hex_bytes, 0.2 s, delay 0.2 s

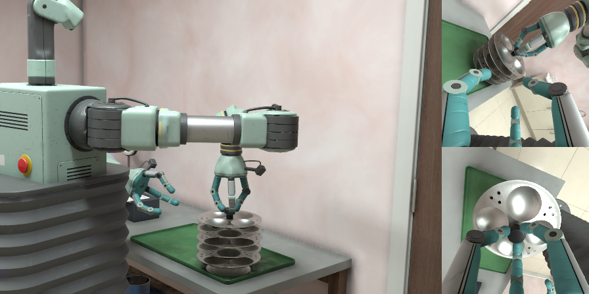R 35 413 1587, 1 100 0, -86 1 -50, 24, tips 0 -18 145, 20 6 146, -15 14 146. L -140 400 1634, 87 27 -40, 23 -96 -15, 72, tips 0 23 147, 47 -27 147, -47 -27 146. Base. Camera 594, 0 15 99, 100 -2 0

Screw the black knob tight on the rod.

7FF8058007FC7F38A7F008008008008008008008008008008008008008008008007EF800800800800800800800800800800800800
